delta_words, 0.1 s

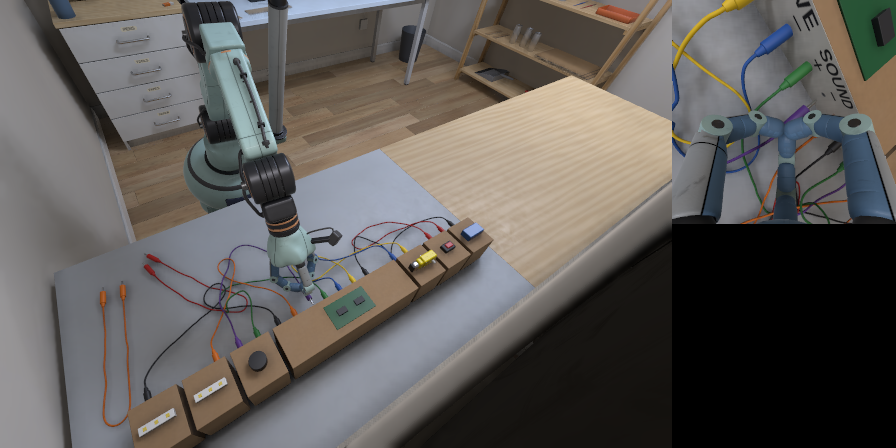R -35 591 300, 23 91 -35, -52 -19 -83, 2, tips 0 -8 133, 8 4 129, -6 7 133. Base. Camera 636, 5 78 63, 100 -6 0

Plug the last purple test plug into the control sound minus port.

R right 0 tipaway 0 close 2t500505497i500500501m507493494 B500500500
